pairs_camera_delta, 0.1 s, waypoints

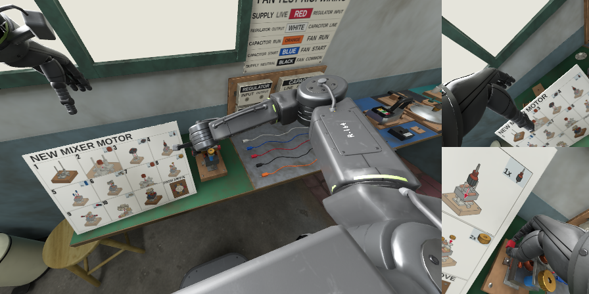R -107 19 592, -15 67 72, -23 -74 64, 4, tips 13 27 104, 13 50 106, 5 37 53, -9 36 48, -18 35 43. L -305 -108 317, 0 66 75, 31 71 -63, 81, tips 13 10 103, 18 -89 104, 3 -90 105, -11 -90 102, -24 -88 86. Base. Camera 1385, 0 -66 -75

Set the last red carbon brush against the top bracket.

R: position x=-2 y=+0 z=-2 rotation rx=+1.7 ry=+2.6 rz=+0.2 grip=-4 thumb thumb_x=+0 thumb_y=+10 thumb_z=-3 index index_x=+3 index_y=-12 index_z=-4 middle middle_x=+0 middle_y=+1 middle_z=-1 ring ring_x=+0 ring_y=+1 ring_z=-1 little little_x=+0 little_y=+0 little_z=+0 | L: position x=+0 y=+0 z=+0 | base forward=+0 left=+0 turn_left=+0.0
